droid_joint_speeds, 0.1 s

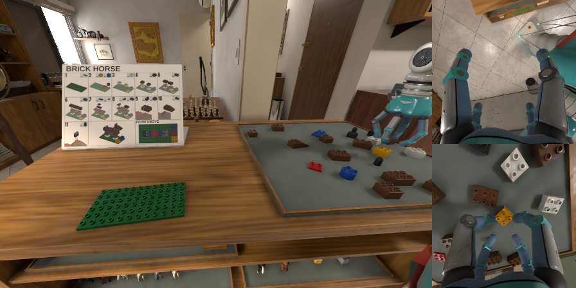R joints 74 115 -124 84 -56 48 -26, 191 -731 898, 1 0 -100, -98 18 -1, 43, tips 0 -28 123, 28 0 123, 0 28 123, -28 0 123. L joints 127 89 -79 108 -47 114 -35, 305 327 1307, 0 0 -100, 0 -100 0, 126, tips 0 73 123, 73 0 123, 0 -73 123, -73 0 123. Torso joints 477. Base. Head -35 28. Camera 151 -53 1099, 72 -51 -46, -58 -82 0

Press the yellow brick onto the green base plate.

[-0.17, -0.32, -0.24, -0.22, 0.44, -0.33, -0.27, 0.67, 0.000, 0.000, 0.000, 0.000, 0.000, 0.000, 0.000, 0.000, 0.000, 0.000, 0.000, 0.000, 0.00, -0.02, 0.00, -0.01, 0.00, 0.00, 0.00, 0.00, 0.000, 0.000, 0.000, 0.000, 0.000, 0.000, 0.000, 0.000, 0.000, 0.000, 0.000, 0.000, 0.000, 0.000, 0.000, 0.00, 0.00, 0.00]
